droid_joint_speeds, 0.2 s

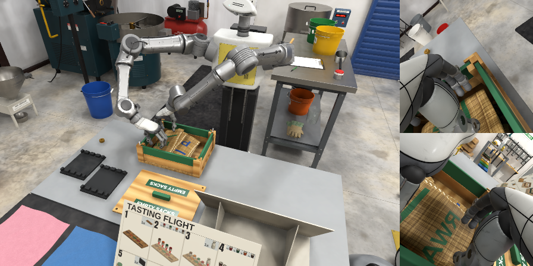R joints 84 66 -121 82 -4 49 63, 618 -261 96, 0 17 -98, -2 98 17, 50, tips 13 18 134, 25 84 135, 7 84 135, -12 84 132. L joints 111 3 -122 73 -27 23 142, 490 -264 96, 0 17 -98, -2 98 17, 50, tips 13 -18 134, 25 -84 135, 7 -83 135, -11 -84 131. Torso joints 716. Base. Camera 1509 256 918, -76 -25 -60, -33 94 2

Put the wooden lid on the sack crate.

[0.02, 0.01, 0.00, 0.02, -0.01, 0.00, 0.01, 0.54, 0.001, 0.010, 0.000, 0.000, 0.000, 0.000, 0.000, 0.000, 0.000, 0.000, -0.010, 0.000, 0.01, 0.00, 0.01, 0.00, 0.01, 0.01, 0.00, 0.52, 0.000, 0.000, 0.000, 0.000, 0.000, 0.000, 0.000, 0.000, 0.000, 0.000, 0.000, 0.000, 0.001, 0.000, 0.000, 0.00]
